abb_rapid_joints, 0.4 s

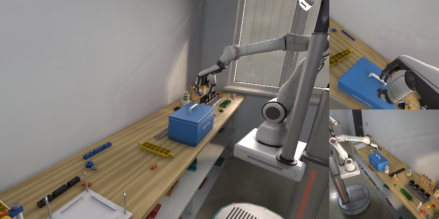R joints 1 -26 130 -1 46 -30, 474 46 311, 0 0 -100, 98 20 1, 30, tips 21 41 177, 34 92 178, 9 92 178, -14 57 94, -30 56 84. Torso joints 568. Base. Camera -180 1150 666, 63 -70 -35, -74 -67 2
MoveAbsJ [0.6,-26.2,130.3,-0.6,46.3,-30.5], vmax, fine, tool0;
g_MoveTo 30.2;
Set_thumb [21.3,40.6,176.5];
Set_index [33.8,92.2,177.9];
Set_middle [9.0,92.0,177.6];
Set_ring [-13.7,56.7,94.1];
Set_little [-30.2,55.7,84.3];
Set_torso [568.3];
Set_base [0.0,0.0,0.0];

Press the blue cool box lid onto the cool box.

Stop;
